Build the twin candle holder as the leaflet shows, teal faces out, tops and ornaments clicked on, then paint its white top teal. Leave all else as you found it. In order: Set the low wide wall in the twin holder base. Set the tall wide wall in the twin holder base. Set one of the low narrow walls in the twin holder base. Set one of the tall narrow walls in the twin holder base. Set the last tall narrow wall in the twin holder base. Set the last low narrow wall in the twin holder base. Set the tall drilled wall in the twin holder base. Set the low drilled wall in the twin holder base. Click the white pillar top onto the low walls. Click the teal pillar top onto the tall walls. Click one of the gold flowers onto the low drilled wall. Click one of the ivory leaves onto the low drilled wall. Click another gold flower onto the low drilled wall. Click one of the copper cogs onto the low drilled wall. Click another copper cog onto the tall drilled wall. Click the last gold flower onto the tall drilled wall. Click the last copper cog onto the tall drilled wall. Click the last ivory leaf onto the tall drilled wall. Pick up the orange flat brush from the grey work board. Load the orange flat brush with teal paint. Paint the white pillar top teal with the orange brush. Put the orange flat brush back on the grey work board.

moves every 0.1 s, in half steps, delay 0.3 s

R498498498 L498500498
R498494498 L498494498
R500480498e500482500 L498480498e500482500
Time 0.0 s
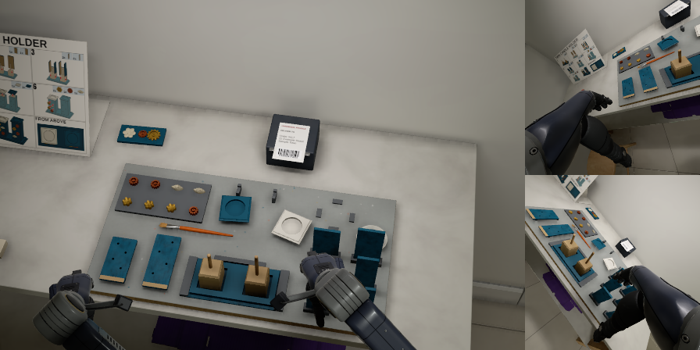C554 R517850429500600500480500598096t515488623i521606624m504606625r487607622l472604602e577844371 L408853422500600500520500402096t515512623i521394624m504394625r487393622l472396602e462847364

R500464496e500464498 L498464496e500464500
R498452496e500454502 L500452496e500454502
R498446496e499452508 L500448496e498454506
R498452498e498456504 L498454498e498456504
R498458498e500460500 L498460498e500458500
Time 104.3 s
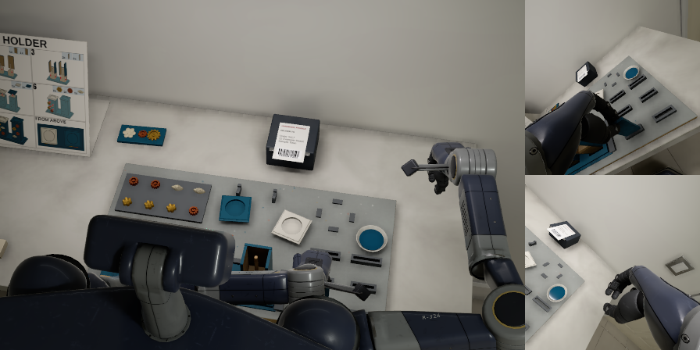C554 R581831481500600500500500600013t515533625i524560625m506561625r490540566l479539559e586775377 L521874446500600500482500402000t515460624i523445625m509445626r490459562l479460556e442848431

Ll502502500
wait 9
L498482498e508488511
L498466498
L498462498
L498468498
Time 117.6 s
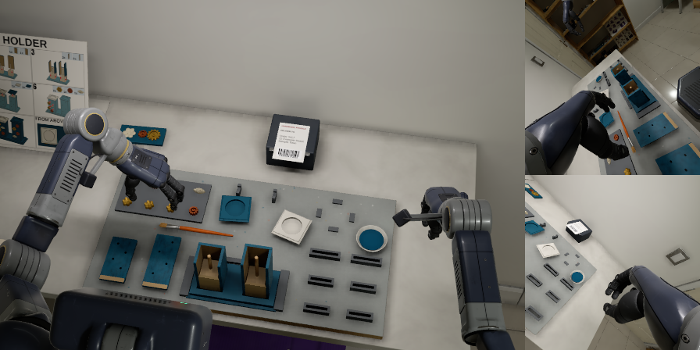C554 R574832456500600500500500600013t515533625i524560625m506561625r490540566l479539559e582784351 L434851486500600500402500517076t515499625i524408625m506408626r490460566l479461560e379825429

hold
hold
hold
hold
R497500494 L497500496
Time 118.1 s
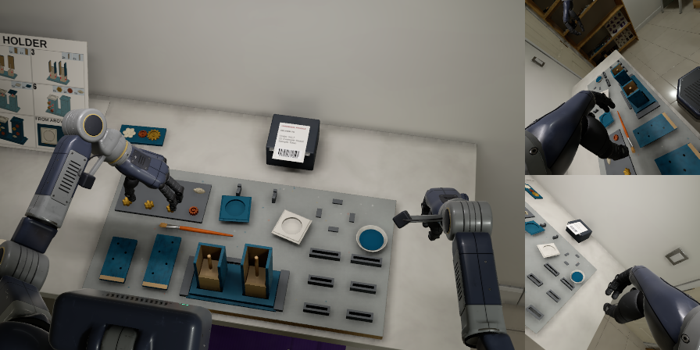C554 R574831454500600500500500600013t515533625i524560625m506561625r490540566l479539559e582784350 L434850485500600500402500517076t515499625i524408625m506408626r490460566l479461560e379825428

R497506494e501512504 L497508494e502510502
R498520498e499524506 L497522496e502524502
R498534500e499538506 L498536498e502534502
R500546500e501544504 L500546500e502540502
R500550498e500548502 L500552498e502544500
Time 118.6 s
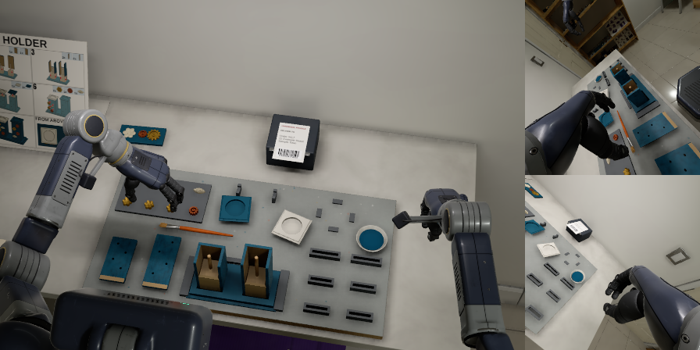C554 R574833455500600500500500600013t515533625i524560625m506561625r490540566l479539559e582785351 L434852485500600500402500518076t515499625i524408625m506408626r490460566l479461560e379826428

R497544496e500544502 L499544496e502542500
R497538496e501540504 L498538498e502538502
R497538496e501540504 L498538498e502538502
R498538498e501542504 L498538498e502538502
R498538500e501542504 L498538498e502538502
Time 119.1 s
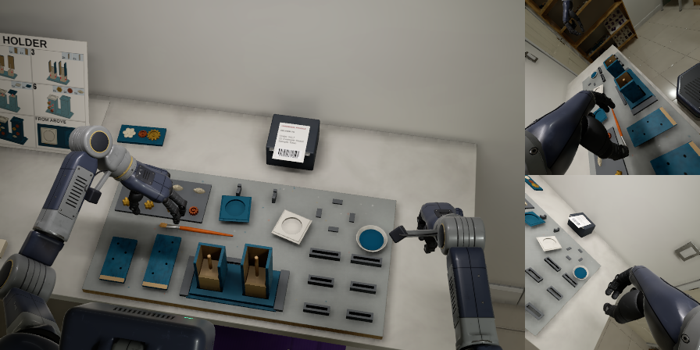C554 R574846455500600500500500600013t515533625i524560625m506561625r490540566l479539559e582797351 L434865485500600500402500517076t515499625i524408625m506408626r490460566l479461560e379837428

R498536498e499538504 L498536498e502536502
R498534498e499538504 L500536498e502536502
R500536498e501540504 L500536498e502538502
R500538498e501540504 L498538498e502538502
R498538498e501540504 L498538498e500536502
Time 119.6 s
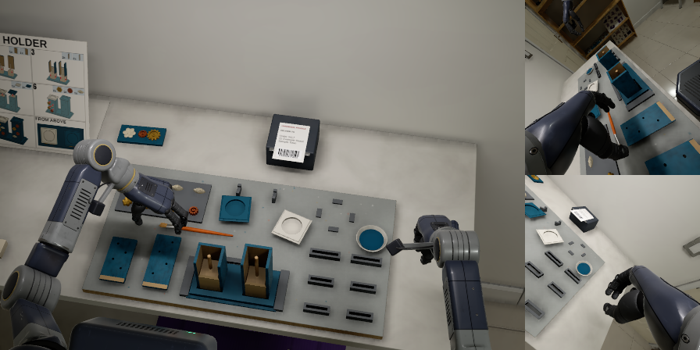C554 R574857455500600500500500600013t515533625i524560625m506561625r490540566l479539559e582808351 L434876485500600500402500518076t515499625i524408625m506408626r490460566l479461560e379848428

R498536498e501540504 L498538498e500538502
R498530498e499538504 L498532498e503538504
R500520498e499528504 L500520498e503528504
hold
L499500496
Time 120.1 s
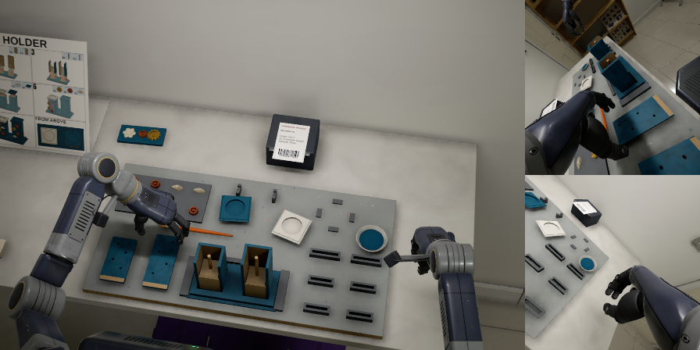C554 R574867455500600500500500600013t515533625i524560625m506561625r490540566l479539559e582819351 L434886485500600500402500517076t515499625i524408625m506408626r490460566l479461560e379859428

hold
hold
R498500498
L498502498
L500514498
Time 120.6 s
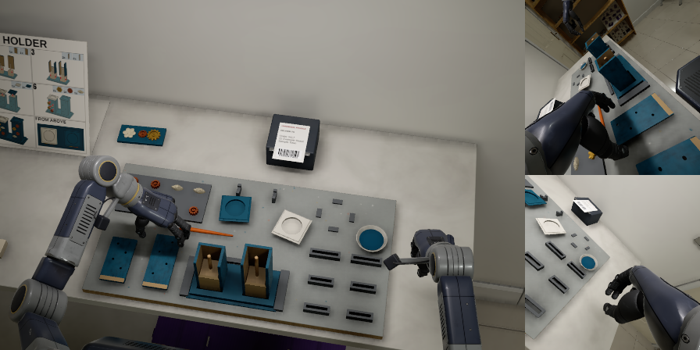C554 R574869455500600500500500600013t515533625i524560625m506561625r490540566l479539559e582822351 L434888485500600500402500517076t515499625i524408625m506408626r490460566l479461560e379863429

L500526498
L502532498
L502534498
L501530496
L499524496
L500514498
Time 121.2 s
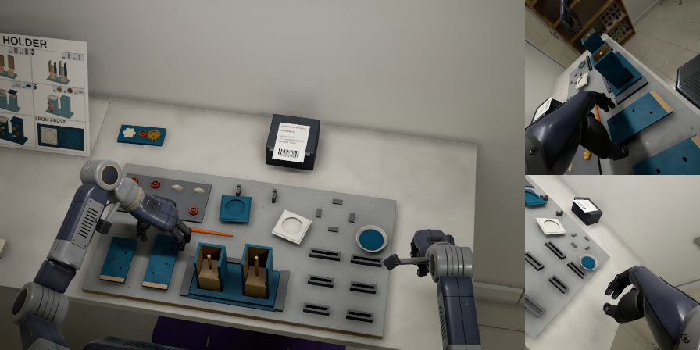C554 R574869455500600500500500600013t515533625i524560625m506561625r490540566l479539559e582822351 L434893485500600500402500518076t515499625i524408625m506408626r490460566l479461560e380865427

hold
hold
hold
Lt500496500i500505500m500504500
hold
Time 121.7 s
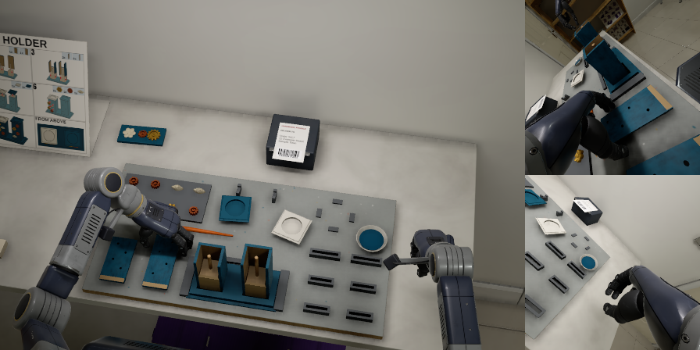C554 R574869455500600500500500600013t515533625i524560625m506561625r490540566l479539559e582822351 L435898485500600500402500518076t515499625i524408625m506408626r490460566l479461560e380867426

Lt500496500i500505500m500505500
Lt500496500i500505500m500505500
Lt500496500i500505500m500505500
Lt500496500i500505500m500505500
Lt500496500i500505500m500505500
Lt500496500i500505500m500505500
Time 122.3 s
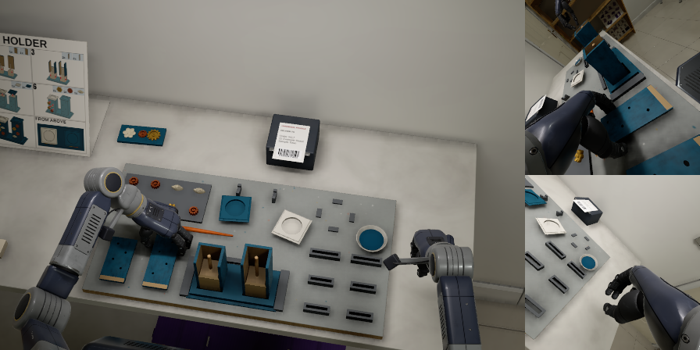C554 R574869455500600500500500600013t515533625i524560625m506561625r490540566l479539559e582822351 L435898485500600500402500518064t515494625i524415625m506414626r490460566l479461560e380867426

Lt500501500i499500500m500506500
Lt499500500i499500500m500501500
Lt500491500i499504500m500503499r500500499l500500499
Lt501481498i500508499m500506498r500500497l500500497
Lt501476497i500511499m500510497l501500497
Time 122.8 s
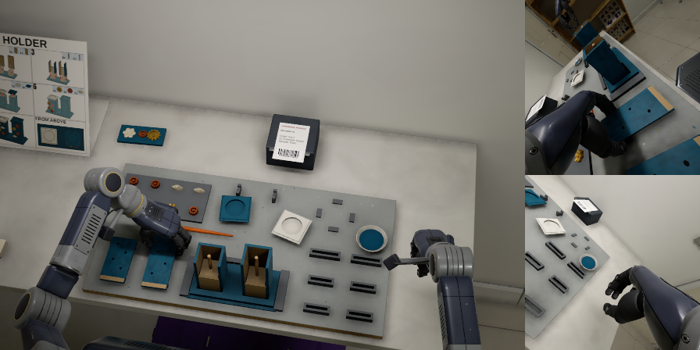C554 R574869455500600500500500600013t515533625i524560625m506561625r490540566l479539559e582822351 L435898485500600500402500518057t515492625i524419625m506421626r490460566l479461560e380867426

Lm500511497r500500497
Lt501477497i499513498m500513497r500500497l501499498
Ll500500498
Lr500500497l500500498
Lm499512497r500500497l500500498
hold
Lt502477496l501501500
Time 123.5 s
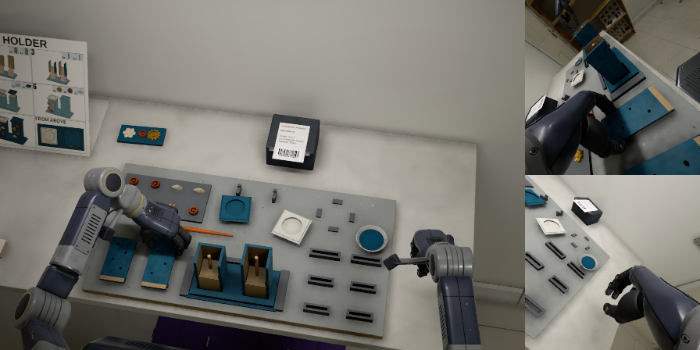C554 R574869455500600500500500600013t515533625i524560625m506561625r490540566l479539559e582822351 L435898485500600500402500517053t515490625i524421625m507421625r490460561l479461555e380867426

hold
hold
hold
Lt502476497
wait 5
L498480498
L498462498
L498456498
L499464496
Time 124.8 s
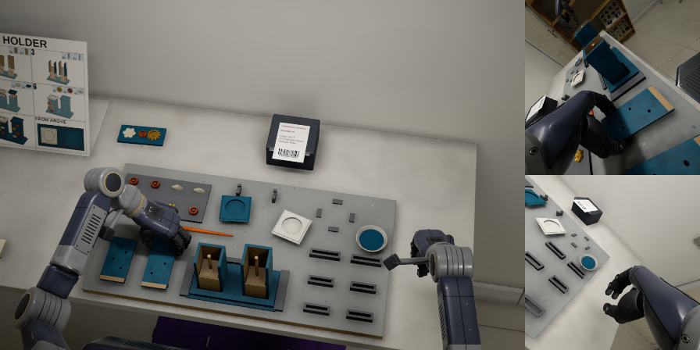C554 R574869455500600500500500600013t515533625i524560625m506561625r490540566l479539559e582822351 L435898485500600500402500518053t515490624i524421625m506421625r491460559l479461554e380867426

L500478498
hold
hold
hold
hold
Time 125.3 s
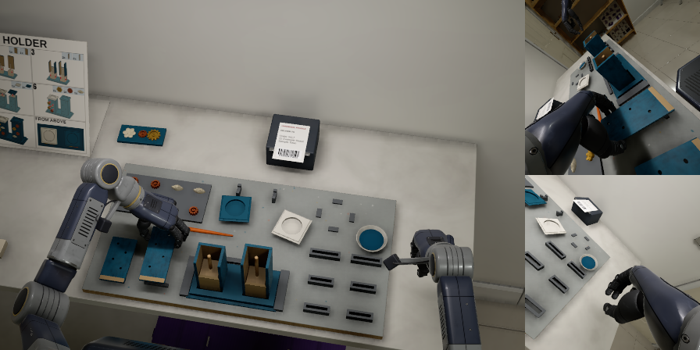C554 R574869455500600500500500600013t515533625i524560625m506561625r490540566l479539559e582822351 L435890485500600500402500517053t515490624i524421625m506421625r491460559l479461554e380864428

L499474496
L501446494e494474509
L508422488506500497500
L515410481511500496500
L523406469520498496500
L533410459526498495500
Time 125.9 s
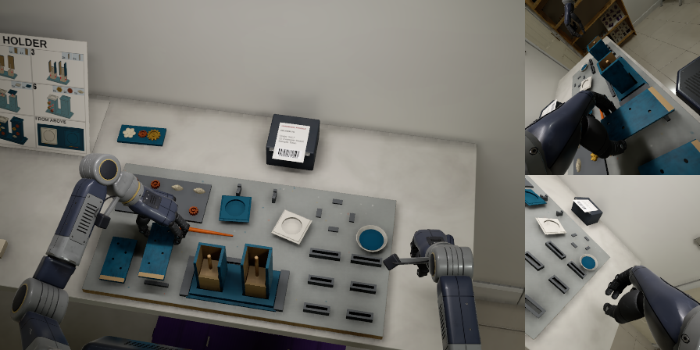C554 R574869455500600500500500600013t515533625i524560625m506561625r490540566l479539559e582822351 L435884485500600500402500518053t515490624i524421625m506421625r491460559l479461554e379861429

L540426452531500494500
L543444449535500493500e491508494
L543460449535498491500e490514490
L540472452535498491500
L538480454535500491500
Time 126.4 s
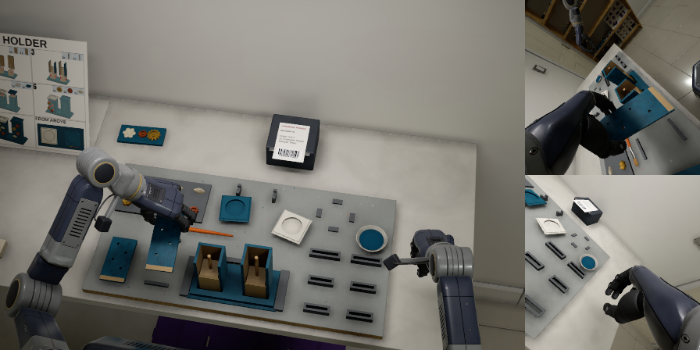C554 R574869455500600500500500600013t515533625i524560625m506561625r490540566l479539559e582822351 L443860477504598521401500517053t515490624i524421625m506421625r491460559l479461554e377858430

L537488458535500491500
L535494461535498491500
L533498461535498493500
L532500463537500493500
L530502466537500491500
